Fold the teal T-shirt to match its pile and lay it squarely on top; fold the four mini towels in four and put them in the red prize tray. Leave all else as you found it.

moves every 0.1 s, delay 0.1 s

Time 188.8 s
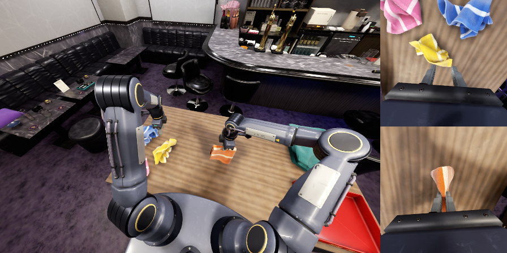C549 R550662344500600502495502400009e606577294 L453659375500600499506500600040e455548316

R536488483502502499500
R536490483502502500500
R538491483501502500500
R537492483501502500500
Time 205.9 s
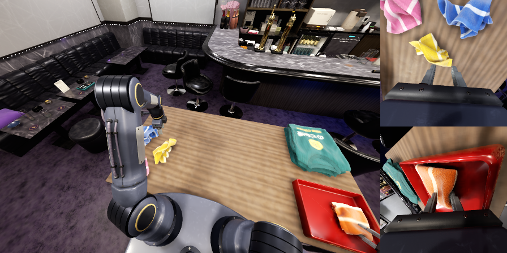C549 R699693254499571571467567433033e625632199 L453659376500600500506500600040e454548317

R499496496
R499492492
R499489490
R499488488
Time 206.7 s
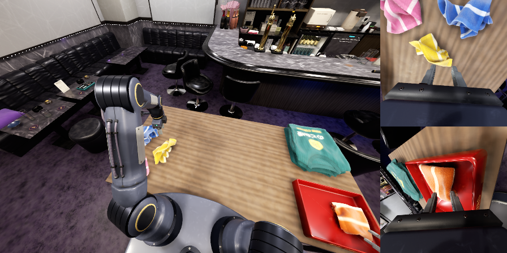C549 R699687248499571571467567433033e623629196 L453659376500600500506500600040e454548317

R499470492
R499468496e498487494
R499469498e498489495
R498474499
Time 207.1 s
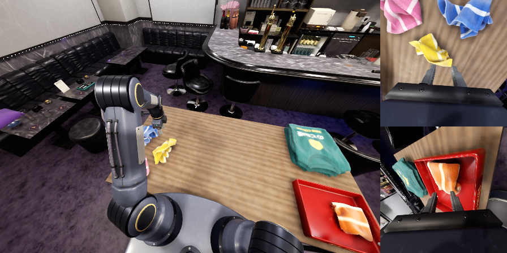C549 R699675245499571571467567433033e623623193 L453659376500600500506500600040e454548317

R499483499500500500500
R499494499
hold
hold
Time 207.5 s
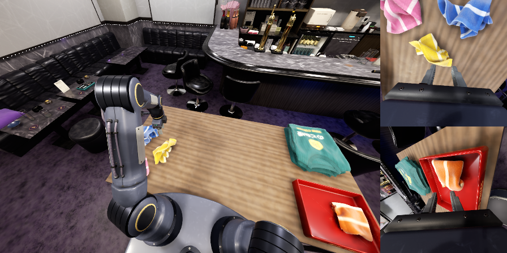C549 R699670245499571571467566433033e622620192 L453659376500600500506500600040e454548317

R497500501498500499500
R495501503495500498497
R493503505491500497500
R492505506488500497500
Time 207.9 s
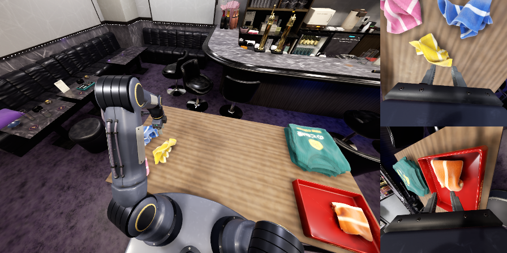C549 R698670246500574567468564430033e622619191 L453659376500600500506500600040e454548317

R492506507487500496500
R492505507487500496500
R492505507487499496500
R492504508487499496496
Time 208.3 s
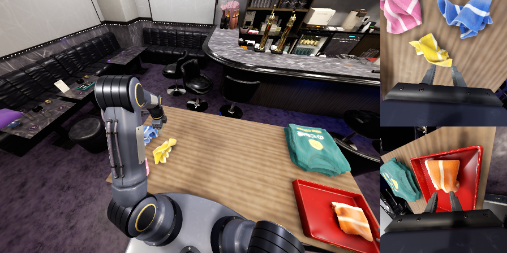C549 R695673249504585553471551419030e620613189 L453659376500600500506500600040e454548317

R492505507487500496500
R491505507487500496500
R491504507487500496500
R491503507487500496500
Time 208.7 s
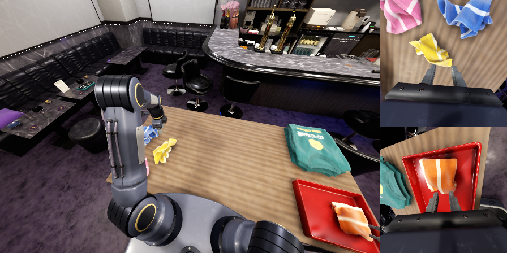C549 R692676252509593536474537411026e621606190 L453659376500600500506500600040e455548317

R491503507487500496500
R492504506487500496497
R492504507487500497500
R492504506487500497500
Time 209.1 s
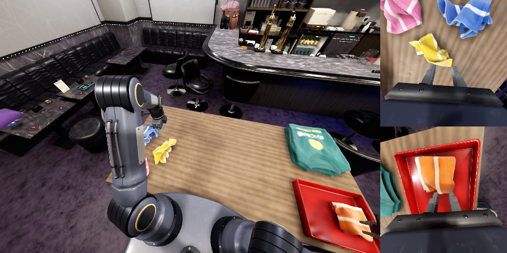C549 R689678255514597518475521405025e623598195 L453659376500600500506500600040e455548317

R491503506487500496500
R491503506487499496500
R493502506489499497500
R495501504492500498500
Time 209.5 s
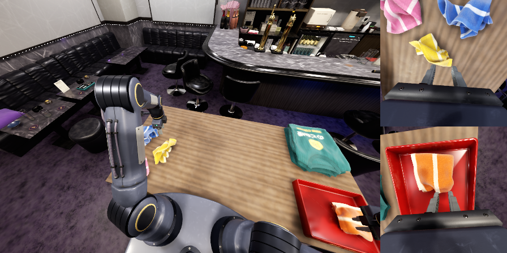C549 R686680258519598500476505403023e626592203 L453659376500600500506500600040e455548317

R497500502496500499497
hold
R499499499
hold
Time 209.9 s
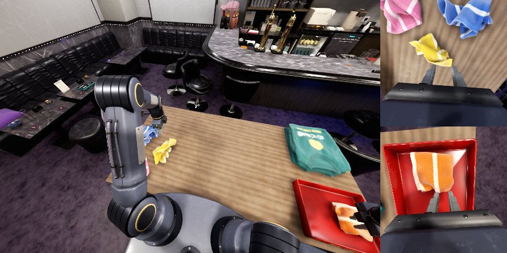C549 R685680259520598495477500403023e627590207 L453659376500600500506500600040e454548317

hold
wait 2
R502499497501500501503
R505499493503500501509
R509500489505500502500
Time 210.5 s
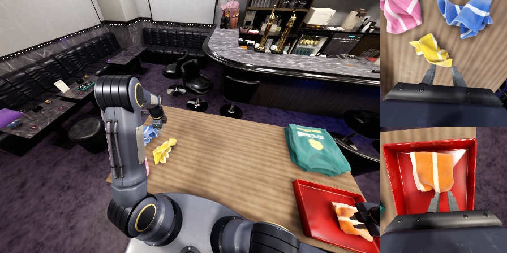C549 R686680259520598495477500403020e627591207 L453659376500600500506500600040e455548317

R511501488507500504515
R513503487507499505500
R513504488508499505509
R512505489509499505500
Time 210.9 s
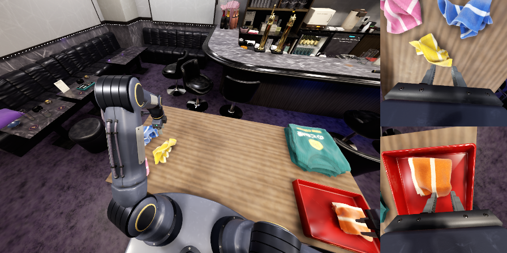C549 R690681254515599504477507403035e627595203 L453659376500600500506500600040e455548317

R511507489510499505506
R510510493509499504500
R508513496507500504500
R506515499
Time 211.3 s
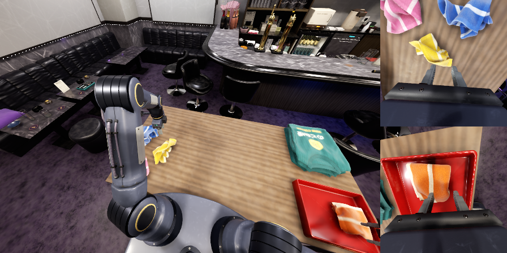C549 R695684250507598517477518404048e627604200 L453659376500600500506500600040e454548317

R504518498
R502519498500500500500
R501520499
R501516500
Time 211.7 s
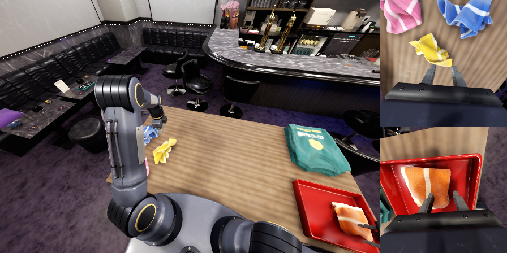C549 R698692250505598520476521405048e629611202 L453659376500600500506500600040e454548317

R500512500
hold
hold
hold
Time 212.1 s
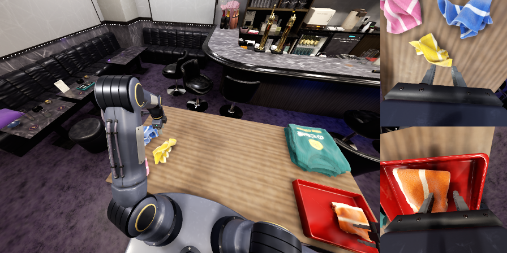C549 R698697250505598520476521405048e629615203 L453659376500600500506500600040e454548317

hold
R499500499
R499501500
R499501500
R499501500
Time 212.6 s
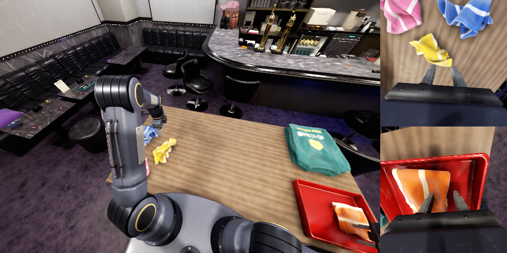C549 R698698250505598520476521405048e629615204 L453659376500600500506500600040e454548317

hold
R499501500
R499501500
hold
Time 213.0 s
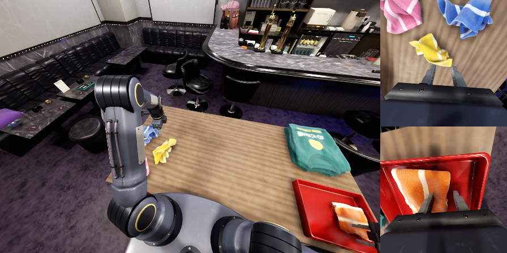C549 R698698250505598520476521405048e629616204 L453659376500600500506500600040e454548317

hold
R499500500
R499500500500500500493
hold
hold
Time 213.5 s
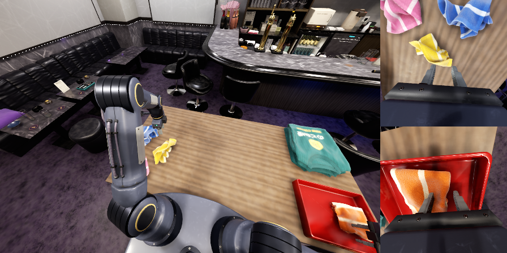C549 R698699250505598520476521405046e630616204 L453659376500600500506500600040e454548317

R499500499
R499500499500500499493
hold
R499499500500500500492
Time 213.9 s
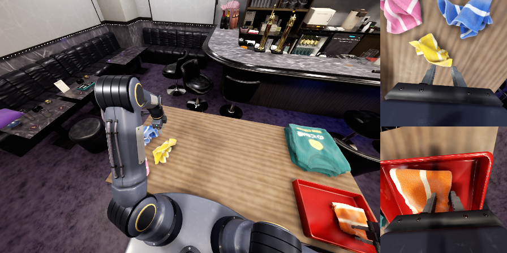C549 R698699251505598521477521405035e629616204 L453659376500600500506500600040e454548317

R500499501
R500499502500500500490
R499500502500500500490
R499500501499500500494
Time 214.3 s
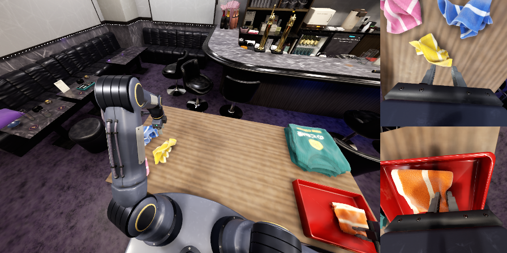C549 R698699251505598521476521405018e630616204 L453659376500600500506500600040e454548317

R499500501
R500500502500500500493
R500500502500500500493
R499501502
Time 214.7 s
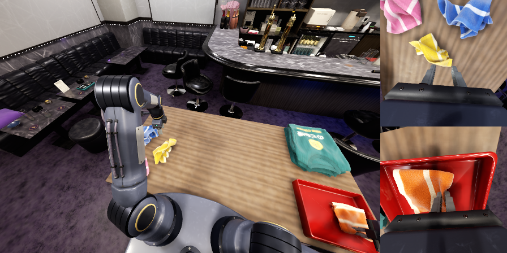C549 R699699252505598520476521405009e630616205 L453659376500600500506500600040e455548317

hold
R499500502
R499500503
hold
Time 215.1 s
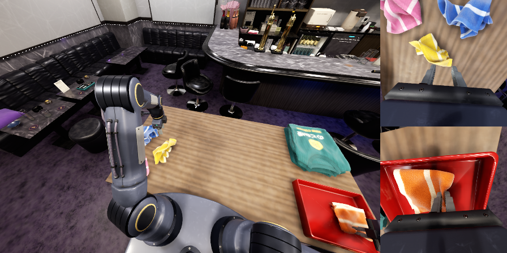C549 R699698253505598520476520405009e630616206 L453659376500600500506500600040e455548317

hold
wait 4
R499496502
R498491503502499500500
R497486504503499499500
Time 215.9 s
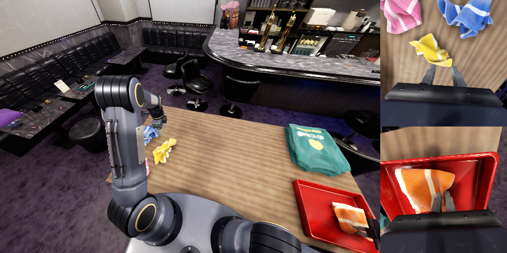C549 R699697253505598520476520405009e630616206 L453659376500600500506500600040e455548317

R497482504503500499500
R497478504503500499500
R496477506503500499500
R495480507503500500500
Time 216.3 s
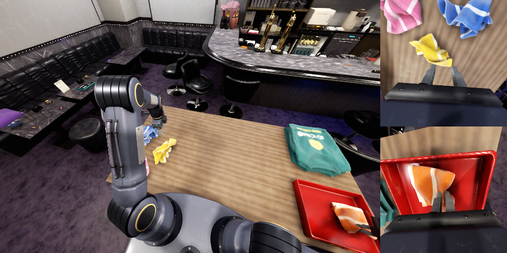C549 R698690255506597524477524406008e629612204 L453659376500600500506500600040e454548317

R495480508
R495481509502500500500
R494482510
R493484511
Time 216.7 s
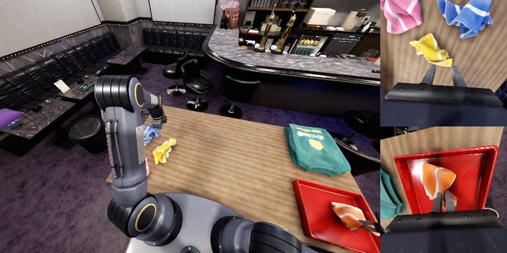C549 R696683259506596526477527406008e629607202 L453659376500600500506500600040e454548317

R493485513
R493485514
R492485514
R492486514
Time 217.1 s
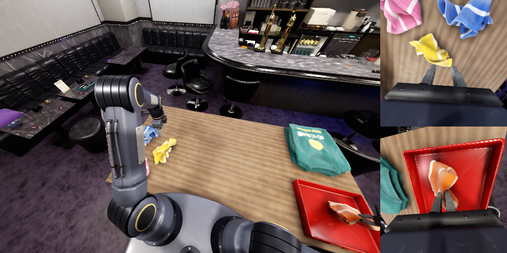C549 R694677264506596526477527406008e628603203 L453659376500600500506500600040e454548317

R492487515
R492488515
R492487515
R492488515
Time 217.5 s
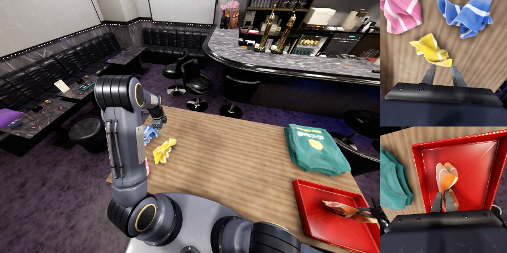C549 R691672270506596526477527406008e629600205 L453659376500600500506500600040e454548317

R492489516
R492490516
R492490516
R493492513
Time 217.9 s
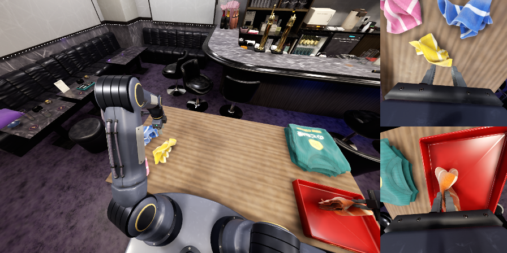C549 R688668278506596526477527406008e629596208 L453659376500600500506500600040e454548317

R494494510
hold
R498498501
hold
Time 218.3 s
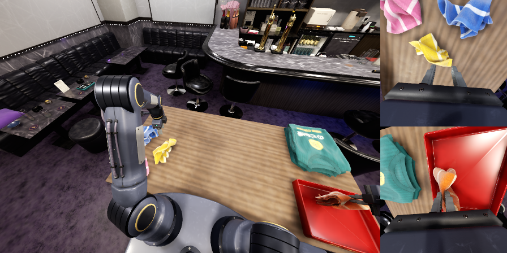C549 R686667280506596526477527406008e630595209 L453659376500600500506500600040e454548317

hold
hold
hold
hold
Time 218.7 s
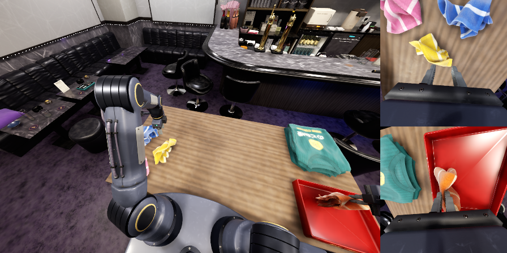C549 R686667280506596526477527406008e630595209 L453659376500600500506500600040e454548317

hold
hold
hold
hold
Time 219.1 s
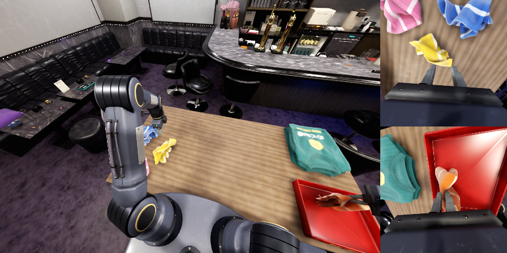C549 R686667280506596526477527406008e630595209 L453659376500600500506500600040e454548317

hold
hold
hold
hold
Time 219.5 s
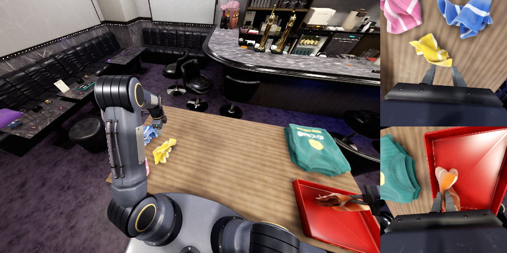C549 R686667280506596526477527406008e630595209 L453659376500600500506500600040e454548317

hold
hold
hold
hold
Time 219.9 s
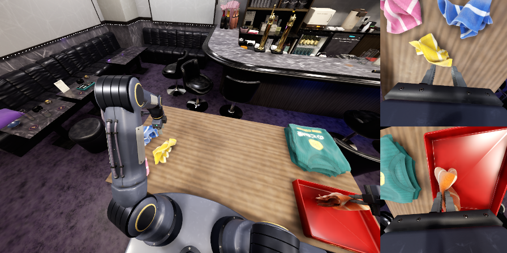C549 R686667280506596526477527406008e630595209 L453659376500600500506500600040e454548317

hold
hold
hold
hold
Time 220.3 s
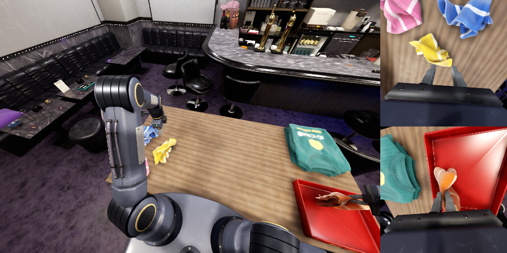C549 R686667280506596526477527406008e630595209 L453659376500600500506500600040e454548317

hold
hold
hold
hold
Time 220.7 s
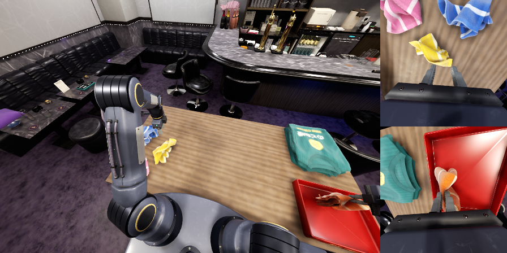C549 R686667280506596526477527406008e630595209 L453659376500600500506500600040e454548317

hold
hold
hold
hold
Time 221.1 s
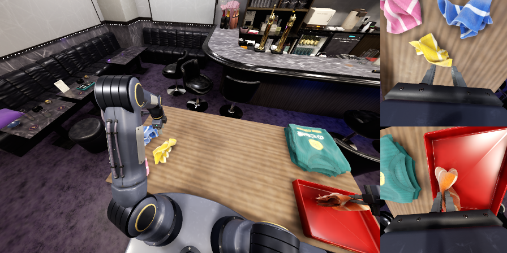C549 R686667280506596526477527406008e630595209 L453659376500600500506500600040e454548317

hold
hold
hold
hold
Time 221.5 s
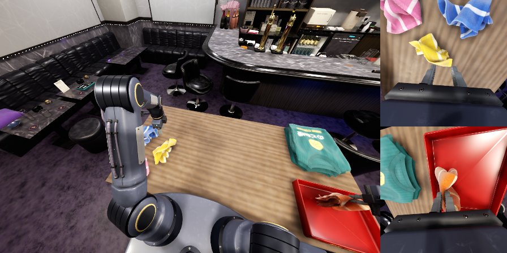C549 R686667280506596526477527406008e630595209 L453659376500600500506500600040e454548317

hold
hold
hold
R498501499501500501500
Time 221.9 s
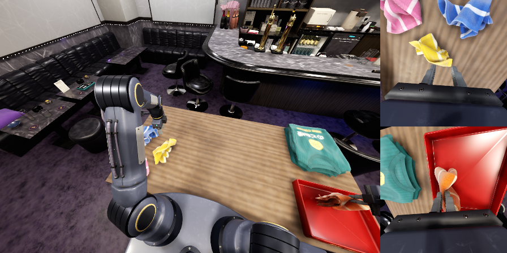C549 R686667280506596526477527406008e630595209 L453659376500600500506500600040e454548317

R496503499503500502500
R494506499505500503500
R493507498507500505500
R494509495508500505500
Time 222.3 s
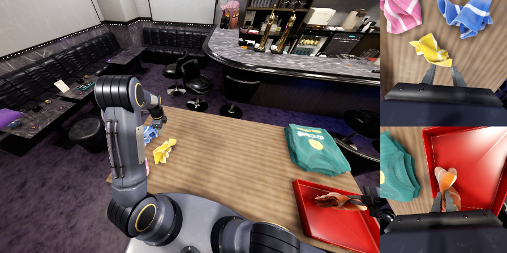C549 R685669280503595530476530408008e629597208 L453659376500600500506500600040e454548317

R495509493508501505500
R495510492507501504500
R496510491506501504500
R497509490506501503500
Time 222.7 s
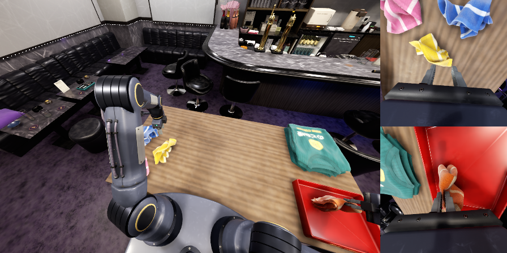C549 R683673278496592540473537411008e629603203 L453659376500600500506500600040e454548317

R497509489506501503500
R497509489505501503500
R498510489505501503500
R498510490505501502500
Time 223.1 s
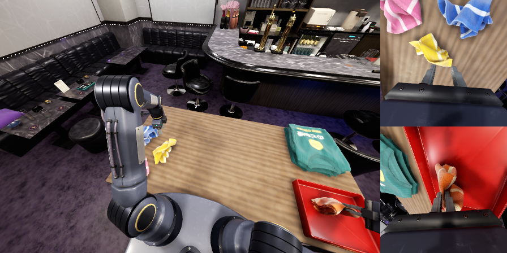C549 R683677274493588546470542414008e627609199 L453659376500600500506500600040e454548317

R499510489505501502500
R500509490505501502500
R501510489504501502500
R501510490504501502500
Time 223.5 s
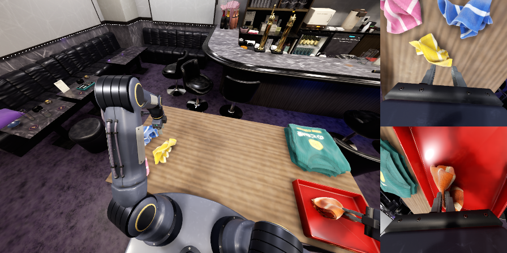C549 R683682270491585552468547418008e625614196 L453659376500600500506500600040e454548317

R502509490504501502500
R503510491504501502500
R504510491504501501500
R504510491504501501500
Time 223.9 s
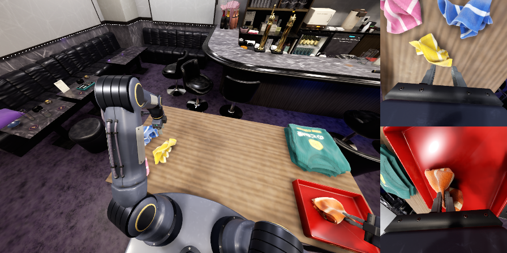C549 R684687265489581557465551421008e624621195 L453659376500600500506500600040e454548317

R505509491503501501500
R504507493502501501500
R504505495502500500500
hold
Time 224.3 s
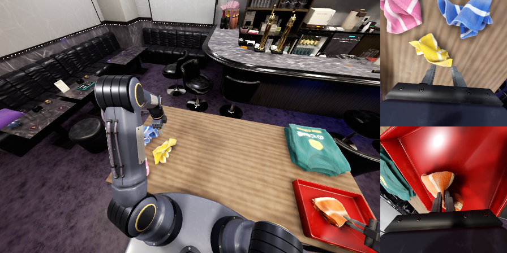C549 R686690263488579560464553423008e624624195 L453659376500600500506500600040e454548317

hold
hold
hold
R499501498500500498500
R499503497499500497500
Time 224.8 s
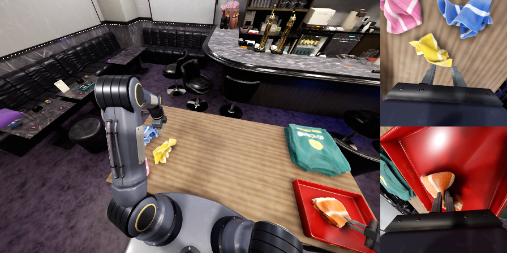C549 R687691262488579560464553423008e624625196 L453659376500600500506500600040e454548317

R500505496498499495500
R500506496497499493500
R501506497497498492500
R501506497497498492500
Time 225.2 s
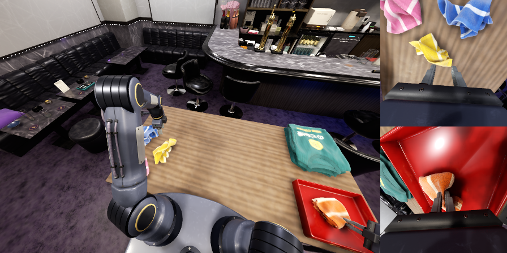C549 R687693261493581558469553421008e623625194 L453659376500600500506500600040e454548317

R503505497497498492500
R504504496496498492500
R507503496496497492500
R508503496497497493500
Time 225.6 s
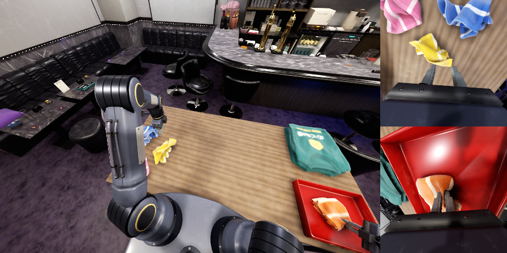C549 R689696260500585553477552418008e622624192 L453659376500600500506500600040e455548317

R509502496497497493500
R510501496498497494500
R511500496498497495500
R512500496499498496500
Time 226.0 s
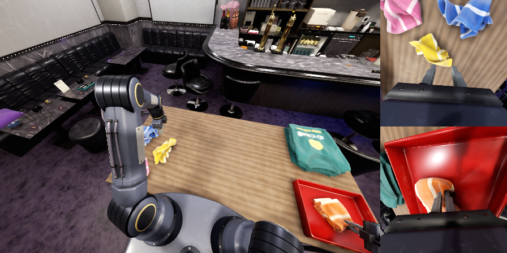C549 R693697259506586550485551415008e623624193 L453659376500600500506500600040e455548317

R513499497499498497500
R512499498499498497500
R510499499
R507499498500499498500
